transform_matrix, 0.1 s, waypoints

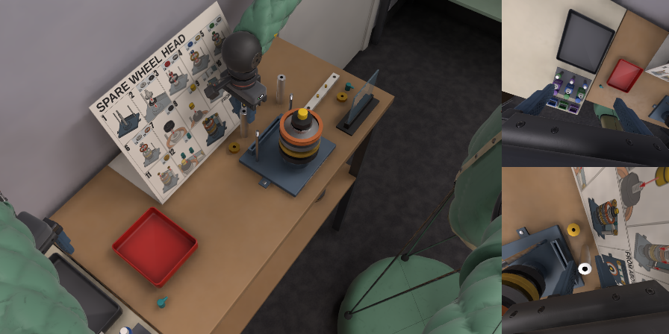R 683 -3 951, 0 0 -100, 96 -26 0, 36. L 709 594 1186, 0 0 -100, 0 -100 0, 110. Camera 298 659 1903, 26 -47 -84, -88 -47 -1
right matrix: 0.264 0.964 -0.004 0.683 0.964 -0.264 0.000 -0.003 -0.001 -0.004 -1.000 0.951; gripper: 0.036
left matrix: 1.000 0.000 -0.002 0.709 0.000 -1.000 -0.002 0.594 -0.002 0.002 -1.000 1.186; gripper: 0.110

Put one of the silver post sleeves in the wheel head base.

right matrix: 0.256 0.967 -0.001 0.683 0.967 -0.256 0.008 -0.002 0.007 -0.003 -1.000 0.939; gripper: 0.000
left matrix: 1.000 0.000 -0.001 0.708 0.000 -1.000 -0.001 0.594 -0.001 0.001 -1.000 1.185
